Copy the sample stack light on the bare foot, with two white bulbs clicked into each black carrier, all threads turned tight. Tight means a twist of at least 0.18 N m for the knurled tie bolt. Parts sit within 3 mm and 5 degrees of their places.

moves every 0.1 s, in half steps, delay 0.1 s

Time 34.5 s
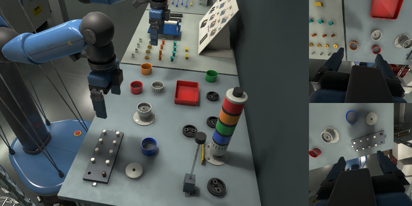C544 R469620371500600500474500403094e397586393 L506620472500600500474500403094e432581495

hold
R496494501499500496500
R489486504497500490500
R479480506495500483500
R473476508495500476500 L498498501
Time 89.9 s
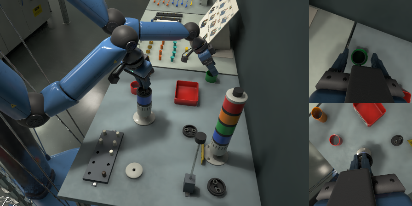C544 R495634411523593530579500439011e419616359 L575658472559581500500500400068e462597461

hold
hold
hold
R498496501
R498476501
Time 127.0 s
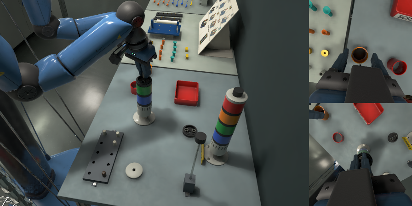C544 R495622411516597521579500439011e421593361 L495659484537593495487500401068e402599452

hold
R500502500
R500504500
hold
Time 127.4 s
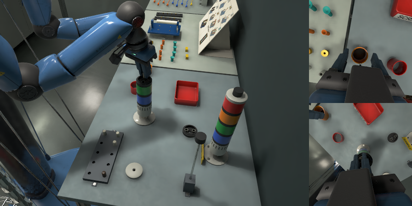C544 R495622411516597521579500439011e421593361 L496659484537593495487500401068e402599452

hold
hold
R500500500500500500517
hold
hold
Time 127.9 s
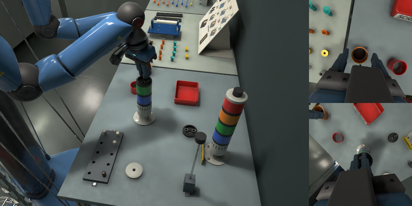C544 R495623411516597521579500439011e421593361 L495659484537593495487500401068e402599452

hold
R500498500
R500480500
R497462497
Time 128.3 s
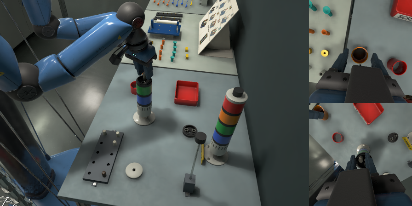C544 R495623411516597521579500439028e421593361 L495659484537593495487500401068e402599452

R489462485
R479476467500502500500
R467504447500504500500
R459530435500504500500
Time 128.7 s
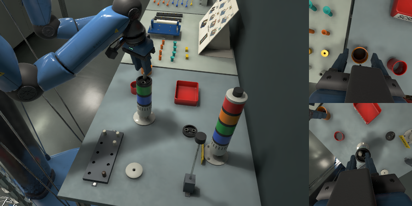C544 R493616408516596521579500438028e420593360 L496659484537593495487500401068e402599452

R456546432500504500500
R457554434498506501500
R460558437498506501500
R463560440500504500500
